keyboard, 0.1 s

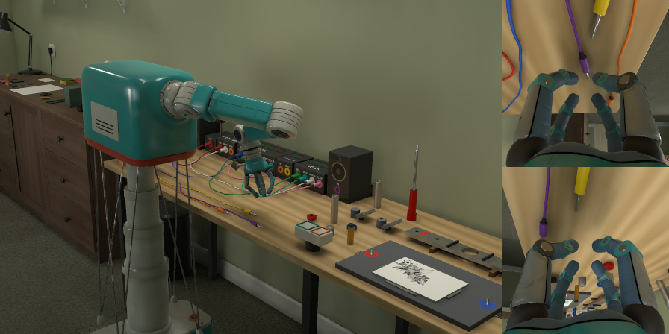R 40 771 2077, 26 95 -17, 95 -22 21, 28, tips 0 -21 123, 21 0 123, 0 21 123, -21 0 123. L -422 791 2594, -18 95 24, -17 22 -96, 28, tips 0 21 123, 21 0 123, 0 -21 123, -21 0 123. Base. Camera 1611, 0 31 95, 100 0 0

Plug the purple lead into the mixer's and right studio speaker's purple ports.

R> a4 f2 s11 e3
